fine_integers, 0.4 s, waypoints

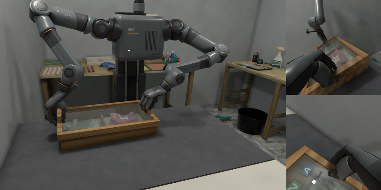R 354 -461 82, 9 16 -98, 3 -99 -16, 16, tips 16 32 124, 25 64 125, 6 65 124, -14 64 121. L 329 -34 85, -10 -17 -98, -2 99 -17, 15, tips 17 -30 123, 25 -62 125, 6 -62 125, -14 -63 121. Base. Camera 1271 -412 541, -88 33 -36, 34 94 4
35390,-46072,8221,-29766,-283,-1432,1567,1583,3218,12441,2505,6398,12469,560,6471,12407,-1411,6422,12124,32902,-3355,8517,163,-30260,2544,1528,1731,-3040,12343,2485,-6194,12487,560,-6242,12517,-1397,-6267,12123,0,0,0

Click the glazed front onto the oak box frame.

35402,-46082,8005,-29776,-231,-1443,109,2149,6322,11219,2414,4814,11914,560,5811,12139,-1421,5931,11953,33001,-3273,8267,233,-30272,2521,65,2031,-5640,11343,2385,-4693,11987,560,-5402,12095,-1397,-5666,11822,1,-1,8
